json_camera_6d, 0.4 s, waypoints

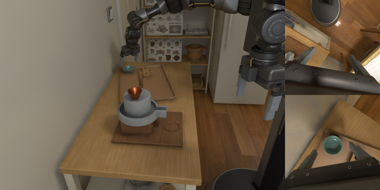R -88 -214 1414, -17 68 71, 77 -36 52, 104. L 304 21 601, 5 86 50, 22 48 -85, 110. Camera 605, -5 -86 -51
{"right": {"position": [-0.088, -0.214, 1.414], "rotation": [-0.613, -0.635, 0.470, 0.772, -0.358, 0.525], "gripper": 0.104}, "left": {"position": [0.304, 0.021, 0.601], "rotation": [0.974, -0.156, 0.162, 0.218, 0.482, -0.848], "gripper": 0.110}}

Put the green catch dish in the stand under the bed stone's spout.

{"right": {"position": [-0.095, -0.191, 1.437], "rotation": [-0.613, -0.635, 0.469, 0.772, -0.357, 0.525], "gripper": 0.092}, "left": {"position": [0.303, 0.021, 0.602], "rotation": [0.974, -0.156, 0.162, 0.218, 0.482, -0.848], "gripper": 0.110}}
